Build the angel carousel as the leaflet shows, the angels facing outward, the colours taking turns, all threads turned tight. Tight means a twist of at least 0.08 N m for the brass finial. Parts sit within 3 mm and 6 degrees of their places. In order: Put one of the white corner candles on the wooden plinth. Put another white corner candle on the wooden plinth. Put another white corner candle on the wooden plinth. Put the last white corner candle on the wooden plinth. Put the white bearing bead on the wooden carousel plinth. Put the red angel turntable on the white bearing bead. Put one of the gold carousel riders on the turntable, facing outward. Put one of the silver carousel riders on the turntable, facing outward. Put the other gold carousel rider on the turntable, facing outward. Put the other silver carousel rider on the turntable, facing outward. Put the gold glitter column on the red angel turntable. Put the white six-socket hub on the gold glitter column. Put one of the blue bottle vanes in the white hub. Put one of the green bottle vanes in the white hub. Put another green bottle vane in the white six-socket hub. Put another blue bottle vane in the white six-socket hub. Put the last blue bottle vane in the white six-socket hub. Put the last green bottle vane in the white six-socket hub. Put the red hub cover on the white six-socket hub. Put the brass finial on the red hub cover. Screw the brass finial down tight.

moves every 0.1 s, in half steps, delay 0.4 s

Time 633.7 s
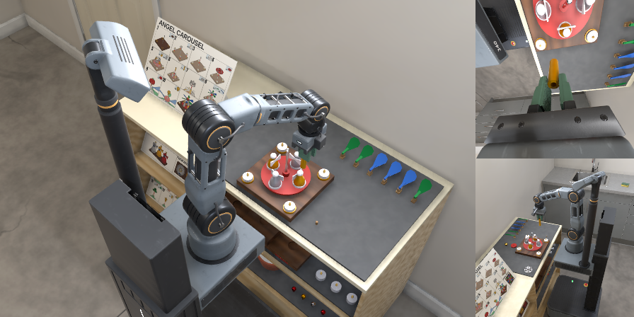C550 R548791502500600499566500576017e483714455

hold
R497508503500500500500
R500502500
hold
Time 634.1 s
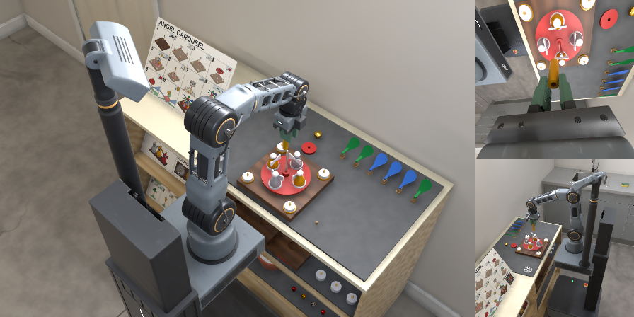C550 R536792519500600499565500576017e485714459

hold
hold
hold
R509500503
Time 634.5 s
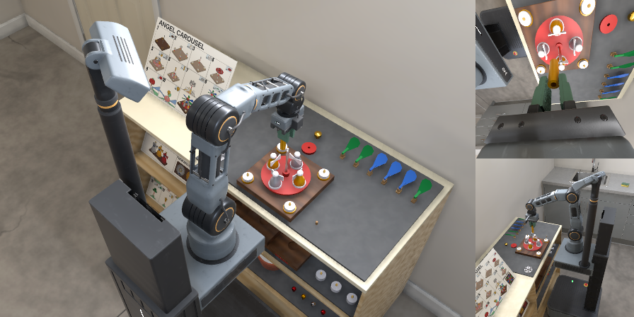C550 R535794521500600500565500576017e485714460

R517502506
R521504506
R520502505
R511504504
R504506501
R500506500
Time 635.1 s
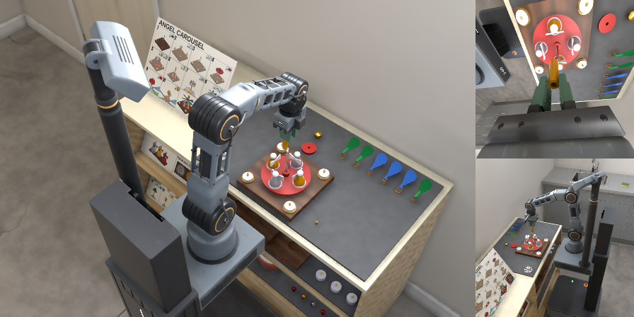C550 R537795522500600499565501576017e486714461

R498506499
R500510500
R500510500
hold
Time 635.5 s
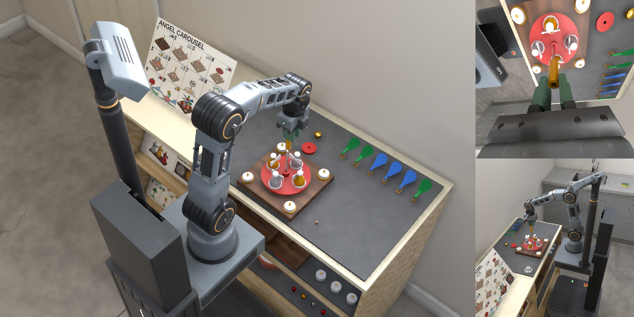C550 R539795522500600500565500576017e488715463

R500502500
hold
hold
R500504500
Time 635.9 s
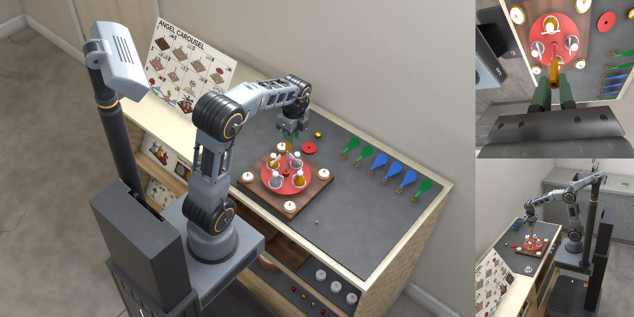C550 R539797522500600499565501576017e488715463

R500508500
R500510500
R500508500
R500506500
hold
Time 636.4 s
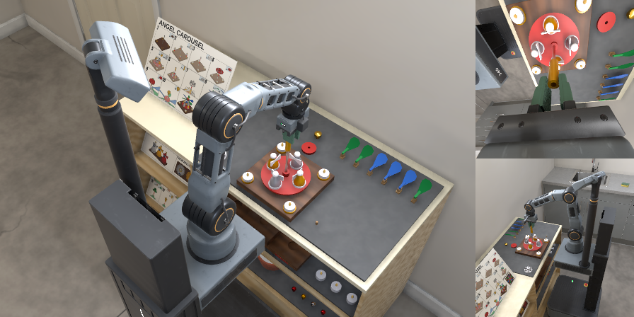C550 R539798522500600500565500576017e489715463

hold
R499502497
R497500497
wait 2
R501500503
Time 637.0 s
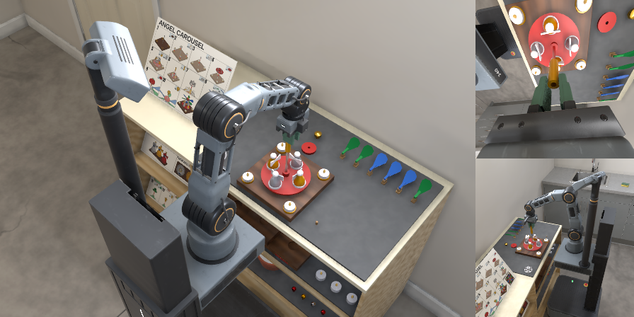C550 R539799522500600500565500576017e489715464

R504500506
hold
R503500503
R500500500
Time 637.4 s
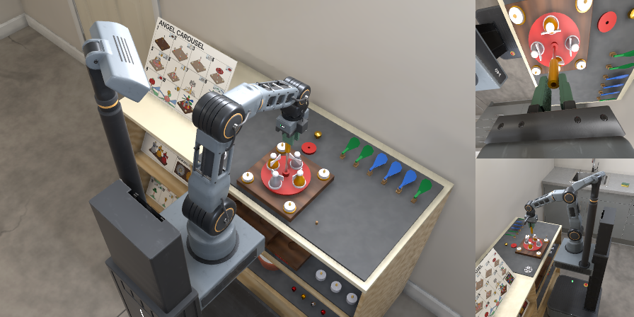C550 R539799522500600500566500576017e488715463

R499502497
hold
hold
hold
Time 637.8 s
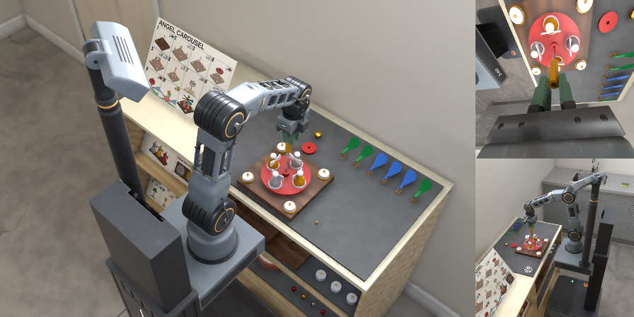C550 R539799523499600499565501576017e489715464

R500518500
R500540500
R500562500
R500572500
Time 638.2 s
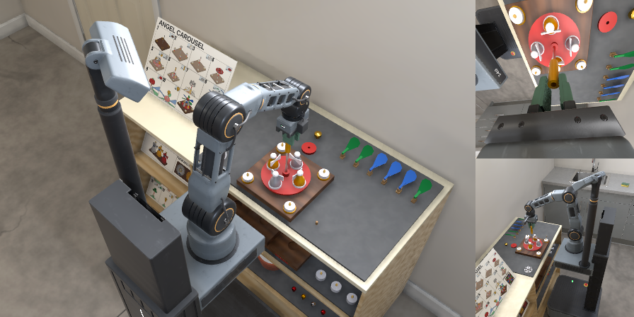C550 R539799522500600500565500576017e489715464

R500576500
R500574500
R500564500
R500548500
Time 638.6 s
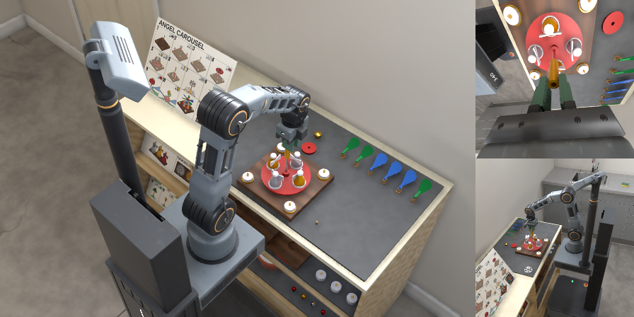C550 R539808522500600499566501576017e491716466

R500526500
hold
hold
R500498500500500500510
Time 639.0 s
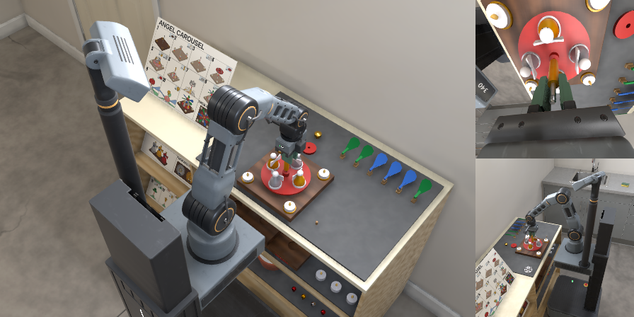C550 R539823522500600499566501576017e497718473

hold
hold
hold
hold
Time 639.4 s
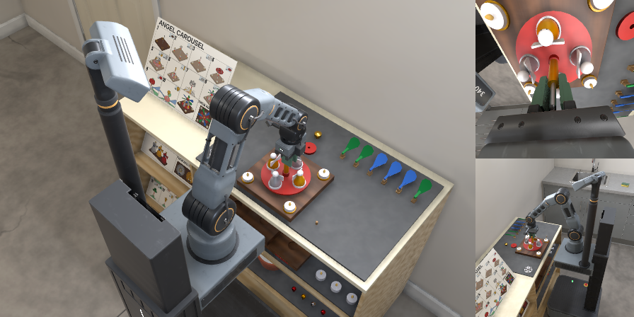C550 R539825522500600500566500576017e498719474

hold
R500482500
R500462500
R497444501
R490442505500498500540
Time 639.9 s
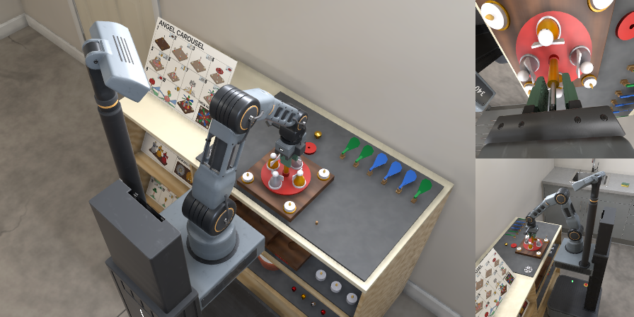C550 R539825522500600500566500576027e498719474

R465464519500486500540
R439496533500474500540
R415526546500466500540
R400544554500462500540
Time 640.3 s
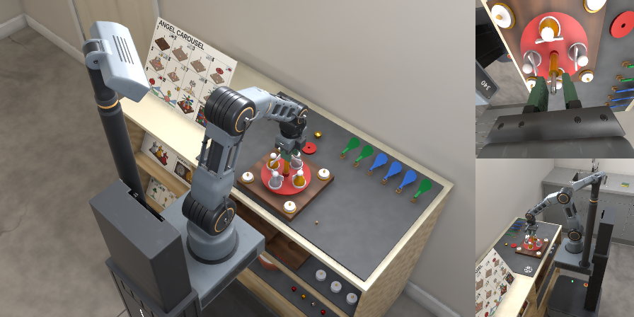C550 R539816522500600500565500576027e495718471

R392552557500458500536
R390552558499458502500
R387550560501458503500
R389548560502458501500
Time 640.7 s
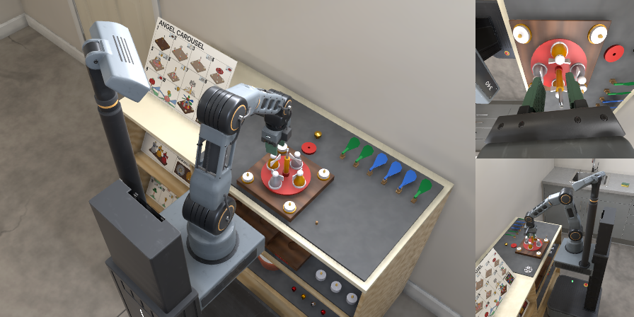C550 R525817530501600500550500587042e490717470

R387548560502458501500
R390550558501460503500
R403556552501462503500
R423562543501466503500
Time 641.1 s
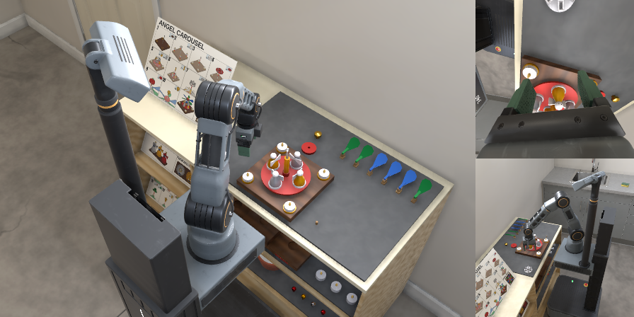C550 R502827542501600499522500598074e487719480

R453558526502474501500
R479546512500484500500
R495526502
hold
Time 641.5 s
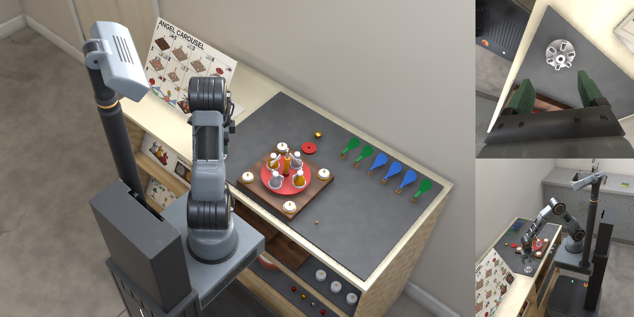C550 R481838553500600500494500600074e480725493

hold
hold
hold
R510514501502502501500
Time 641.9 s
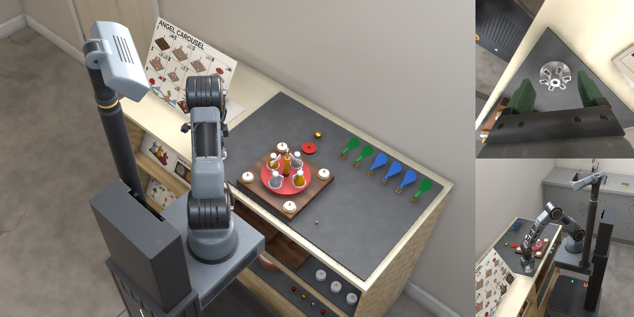C550 R476846556501600500484501599074e478731501

R518528502
R516536502499502502500
R506534500
R500522500
hold
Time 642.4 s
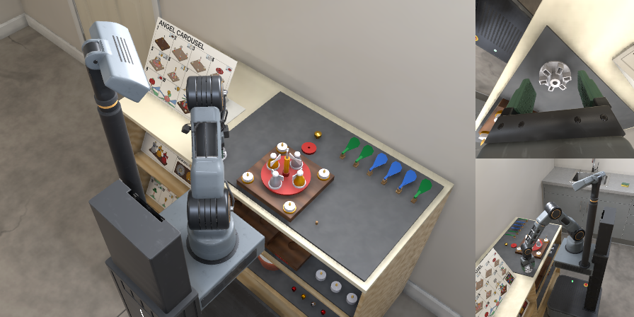C550 R478848556500600500485500599074e478731502

R500500500
R500500500500500500479
hold
hold
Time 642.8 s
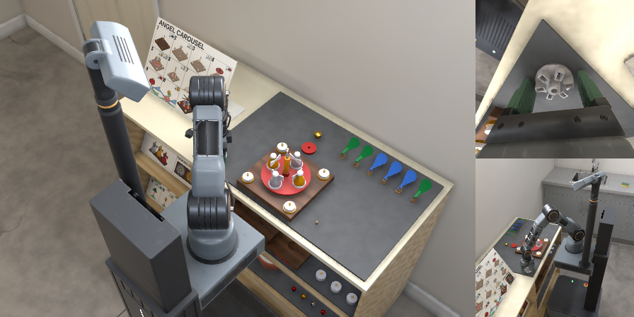C550 R479853556499600500485500599074e479735506

hold
hold
hold
hold
R500500500500500500494
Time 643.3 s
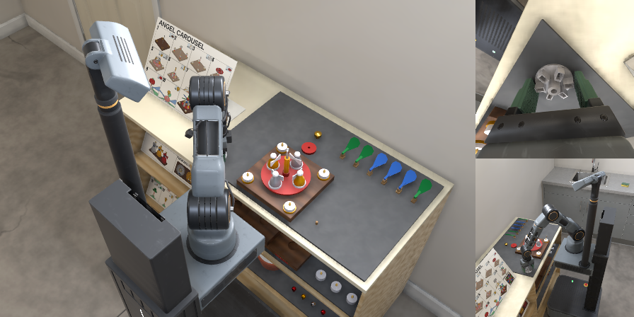C550 R479853556500600500485500599060e479735506

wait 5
R501484498
R505466498500498500500
R520454492500494500500
R541452485500486500500
R569442474500478500500
R587432465500472500500
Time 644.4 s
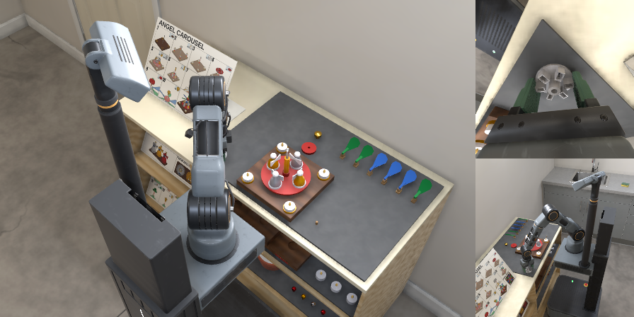C550 R479852556500600500485500599058e479735505

R599428461500468500500
R601426460498466499500
R603426460498466499500
R604424459498466499500
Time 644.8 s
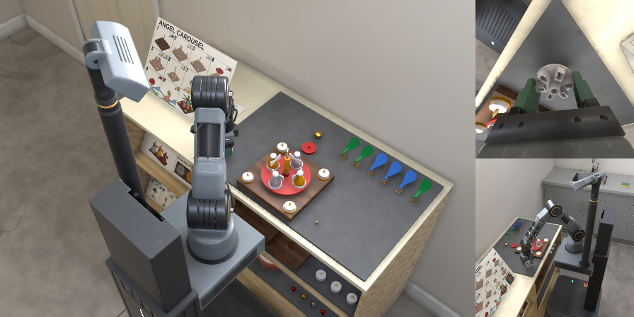C550 R487842553499600500476500597058e483728497

R606424459500466500500
R603426460500468500500
R596430464498470499500
R585440469499472497500
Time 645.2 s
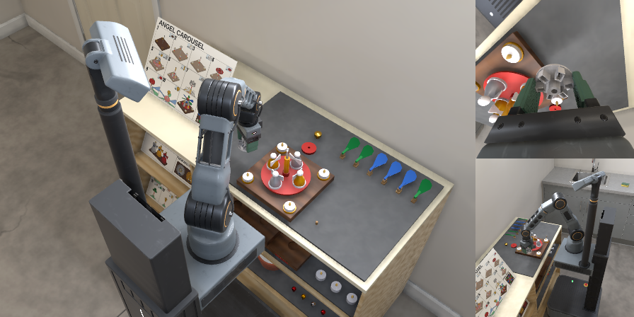C550 R508827545499600500454499589058e489721484

R561466477499478497500
R534492487498486499500
R514504497
R504504499
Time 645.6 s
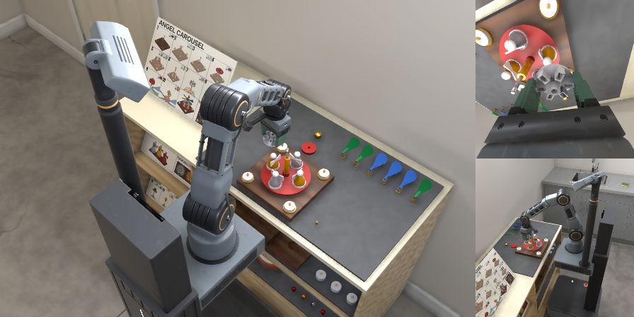C550 R529811537498600500435499576058e492718474

hold
R500500500
hold
hold
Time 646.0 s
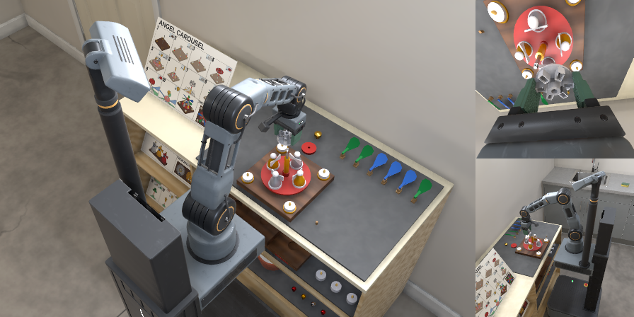C550 R537807533499600499427500568058e494718473

hold
R500502483
R502502465501500498500
R501502456
R501502460
R502504475500500500500
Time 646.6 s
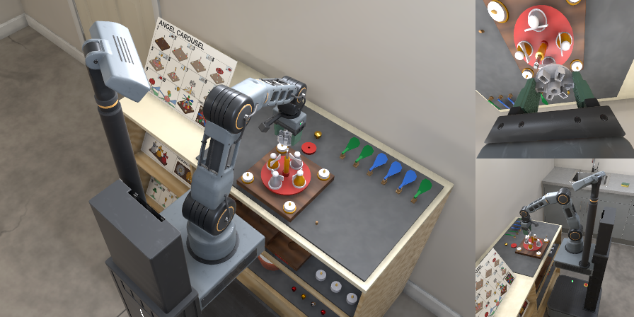C550 R538808533499600499427500568058e494718473

R501506490
R499508497
R500508500
R500508500
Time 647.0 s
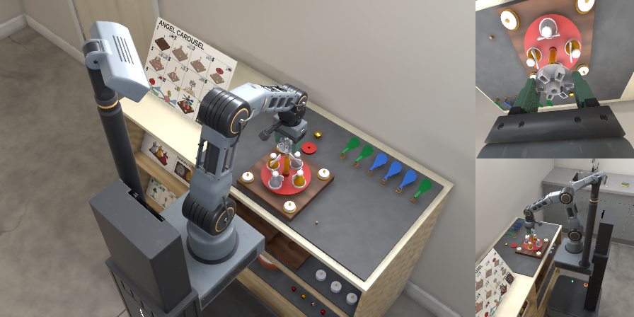C550 R538808525500600500427500568058e492716468

R500508500
hold
hold
hold
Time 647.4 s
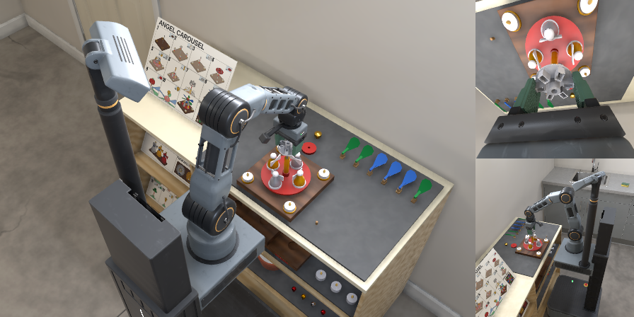C550 R538810524500600500427500568058e492716468

R500504500
R500508500
R500512500
R500510500
hold
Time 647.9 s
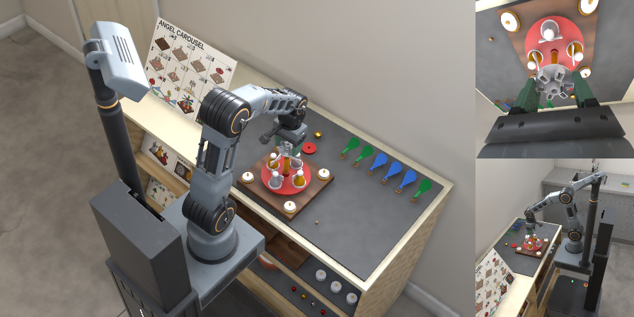C550 R538811524500600500427500568058e492716469

hold
R502504501
R504502501
hold
hold
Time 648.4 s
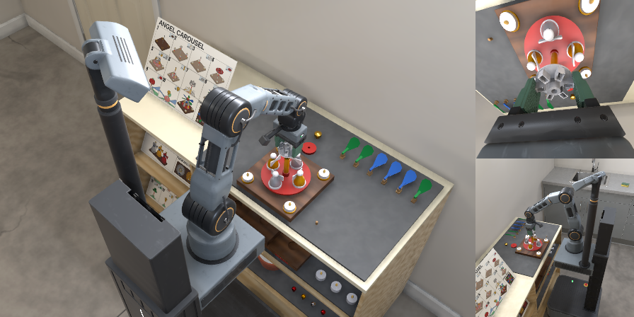C550 R538812524500600500427500568058e493717469

R497500501
R494500498
hold
hold
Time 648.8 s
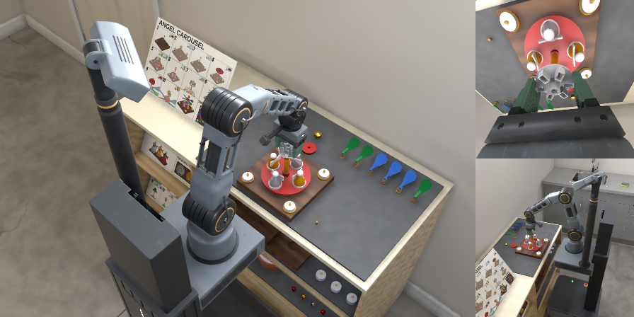C550 R538812524500600500427500568058e493717469

R497500501
R499502502
hold
R500502500
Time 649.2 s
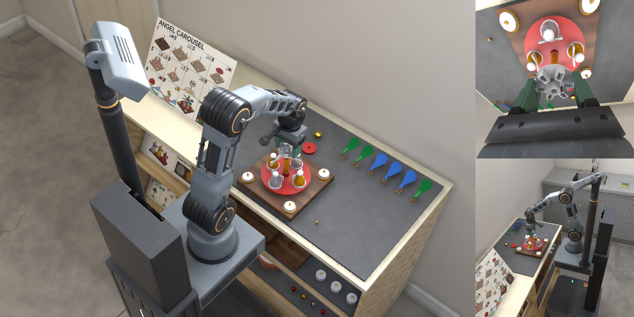C550 R538812524500600500427500568058e493717469

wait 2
R500516500
R500532500
R500540500
R499536502
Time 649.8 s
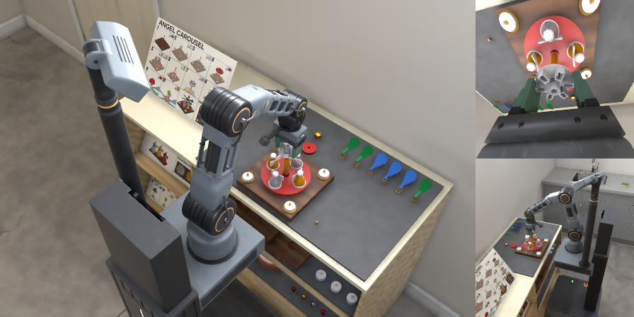C550 R538813524500600500427500568058e493717469

R500522500
hold
hold
hold
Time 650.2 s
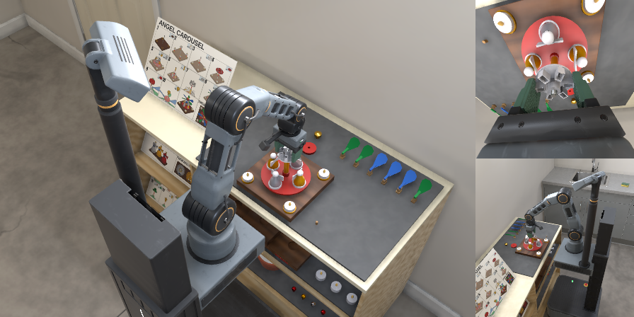C550 R538819524500600500427500568058e495718472

R500500500500500500510
hold
hold
hold
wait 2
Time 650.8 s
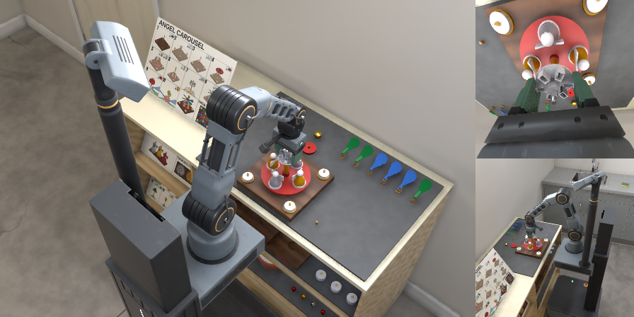C550 R538821524500600500427500568058e496718473

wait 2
R500482500
R500462500500500500460
R504444501500500500460
R512436502503500499460
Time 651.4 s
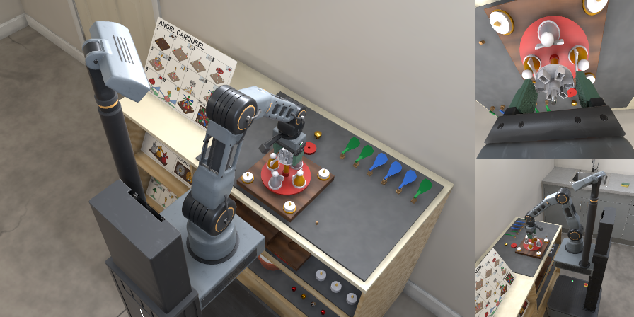C550 R538821524500600500427500568068e496718473

R533430501503500497500
R561430501506500494462
R596454500510500491500
R621484501510500491500
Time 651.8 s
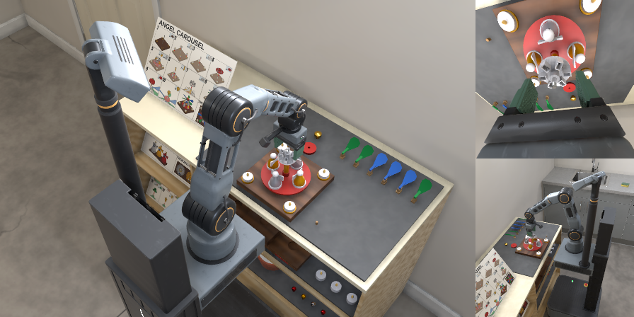C550 R538812524500600500427500568064e494717470

R635500502510500491500
R638504500510500491500
R636508500510500489500
R634516499511500487500
